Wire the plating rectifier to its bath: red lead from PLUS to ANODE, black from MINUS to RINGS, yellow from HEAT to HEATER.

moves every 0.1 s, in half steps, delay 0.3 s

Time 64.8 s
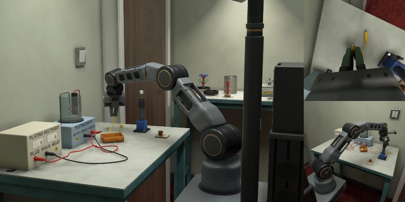C509 R456586697489591539596500526010e521536617

R516474391500472500500
R508480388498472501500
R502486386497470499500
R492494387499470498500
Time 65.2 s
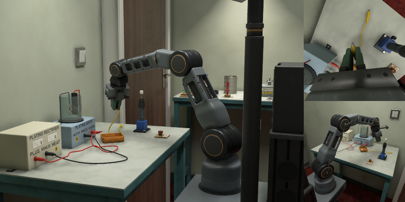C509 R460576675482591536590500543010e533522602

R481498388500470500500
R472500388500470500500
R468502390499470498500
R462506391497470499500
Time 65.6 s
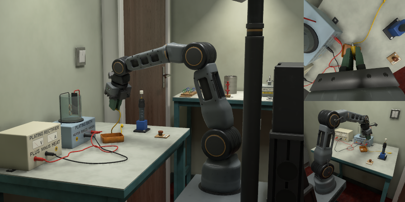C509 R460573650475591532579500562010e544516590

R460508392498470501500
R458510391498472501500
R456512392500472500500
R452518394500474500500
